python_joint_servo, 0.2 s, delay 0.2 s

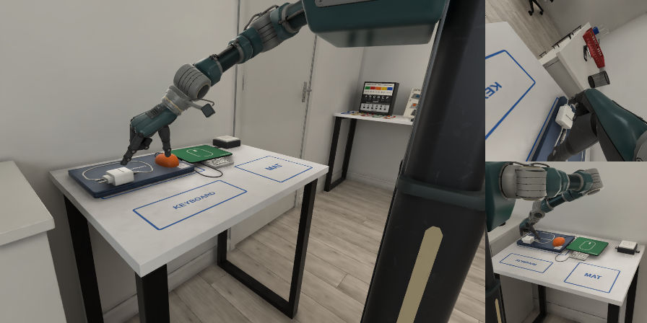R joints 81 25 -119 102 34 -27 24, 491 73 840, 34 -5 -94, 14 99 0, 72, tips 14 -13 123, 14 105 124, 6 44 74, -10 40 66, -22 39 60. Torso joints 749. Base. Camera -39 430 1027, 53 -80 -30, -82 -56 5
arm.servo_j([1.418, 0.438, -2.075, 1.780, 0.601, -0.477, 0.425])
arm.gripper.move(0.072)
arm.move_thumb(0.014, -0.013, 0.123)
arm.move_index(0.014, 0.105, 0.124)
arm.move_middle(0.006, 0.044, 0.074)
arm.move_ring(-0.010, 0.040, 0.066)
arm.move_little(-0.022, 0.039, 0.060)
torso.move(0.749)
base.move(0.000, 0.000, 0.000)

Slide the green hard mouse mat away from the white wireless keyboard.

arm.servo_j([1.429, 0.438, -2.077, 1.787, 0.614, -0.479, 0.423])
arm.gripper.move(0.069)
arm.move_thumb(0.024, -0.007, 0.124)
arm.move_index(0.016, 0.109, 0.123)
arm.move_middle(0.006, 0.044, 0.077)
arm.move_little(-0.022, 0.039, 0.059)
